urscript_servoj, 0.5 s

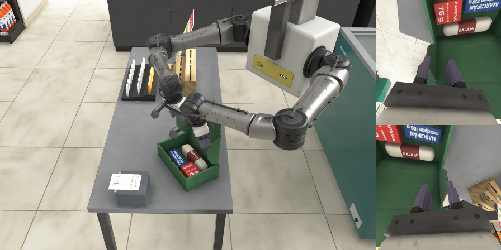R joints 77 34 -81 102 93 -101 -123, 477 -137 212, -25 -4 -97, 20 -98 -1, 35. L joints 86 18 -92 89 97 -96 -136, 503 43 216, -22 10 -97, -46 -89 1, 35. Torso joints 372. Base. Camera 1161 752 1108, -48 -59 -65, -77 63 0
servoj([1.3525, 0.5879, -1.4196, 1.7723, 1.6182, -1.7709, -2.1486]) # right
rq_move(159) # right
servoj([1.5052, 0.3224, -1.6095, 1.5598, 1.6856, -1.6806, -2.3764]) # left
rq_move(159) # left
set_torso([0.372])
set_base([0.000, 0.000, 0.0000])

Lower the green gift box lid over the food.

servoj([1.3683, 0.7567, -1.3292, 1.9352, 1.5360, -1.6324, -2.3160]) # right
rq_move(89) # right
servoj([1.5256, 0.5597, -1.5127, 1.8052, 1.5613, -1.4989, -2.4613]) # left
rq_move(56) # left
set_torso([0.371])
set_base([0.000, 0.000, 0.0002])
